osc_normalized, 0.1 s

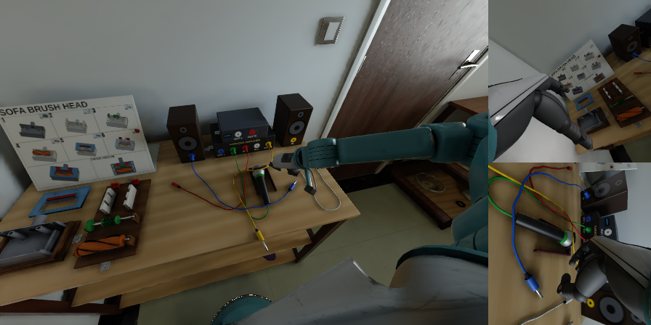R 460 -326 64, 18 -40 -90, 81 59 -10, 12, tips 18 28 107, 18 66 108, 6 43 74. L 418 379 418, 0 0 -100, -100 0 0, 96, tips 15 12 123, 21 -106 124, 4 -106 125. Base. Head -23 47. Camera 161 -32 531, 63 -27 -73, -39 -92 0

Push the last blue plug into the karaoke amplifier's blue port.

[-0.058, -0.022, -0.017, 0.000, -0.051, -0.051, 0.75, 0.000, 0.000, 0.000, 0.000, 0.000, 0.000, 0.000, 0.000, 0.000, 0.000, 0.000, 0.000, 0.000, 0.000, 0.000, -1.00, 0.000, 0.000, 0.000, 0.000, 0.000, 0.000, 0.000, 0.000, 0.000, 0.000, 0.000, 0.000, 0.000, 0.000]
